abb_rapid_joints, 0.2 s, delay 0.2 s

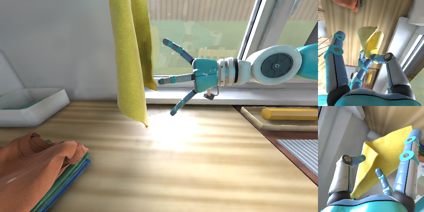R joints 57 52 -71 110 80 -5 -87, 472 -19 179, 33 91 -24, -89 38 24, 37, tips 0 -25 123, 93 0 112, 0 25 123, -96 0 108. L joints 137 34 -114 78 -37 79 106, 462 57 375, 0 1 -100, 59 81 1, 1, tips 0 8 120, 75 0 122, 0 -6 119, -75 0 121. Torso joints 399. Base. Head 0 30. Camera 168 0 275, 87 0 -50, 0 -100 0
T_ROB_R: MoveAbsJ [57.2,51.8,-71.0,109.9,79.7,-5.0,-87.3], vmax, fine, tool0;
T_ROB_R: g_MoveTo 36.9;
T_ROB_R: Set_thumb [0.0,-25.4,123.3];
T_ROB_R: Set_index [92.7,0.0,111.6];
T_ROB_R: Set_middle [0.0,24.9,122.9];
T_ROB_R: Set_ring [-95.9,0.0,108.3];
T_ROB_L: MoveAbsJ [136.8,34.1,-114.4,77.9,-37.0,78.5,106.0], vmax, fine, tool0;
T_ROB_L: g_MoveTo 1.5;
T_ROB_L: Set_thumb [0.0,8.5,120.4];
T_ROB_L: Set_index [75.0,0.0,121.6];
T_ROB_L: Set_middle [0.0,-6.4,119.0];
T_ROB_L: Set_ring [-75.5,0.0,121.4];
Set_torso [399.0];
Set_base [0.0,0.0,0.0];
Set_head [0.0,30.1];

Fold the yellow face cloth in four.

T_ROB_R: MoveAbsJ [50.5,46.9,-65.0,107.7,76.6,-5.4,-83.4], vmax, fine, tool0;
T_ROB_R: g_MoveTo 36.1;
T_ROB_R: Set_thumb [0.0,-24.7,123.3];
T_ROB_R: Set_index [96.5,0.0,108.1];
T_ROB_R: Set_middle [0.0,24.8,122.9];
T_ROB_R: Set_ring [-96.0,0.0,108.2];
T_ROB_L: g_MoveTo 0.0;
T_ROB_L: Set_thumb [0.0,-2.8,113.0];
T_ROB_L: Set_index [74.9,0.0,121.7];
T_ROB_L: Set_middle [0.0,9.7,107.9];
T_ROB_L: Set_ring [-75.1,0.0,121.6];
Set_base [0.2,0.0,0.0];
Set_head [0.0,30.0];
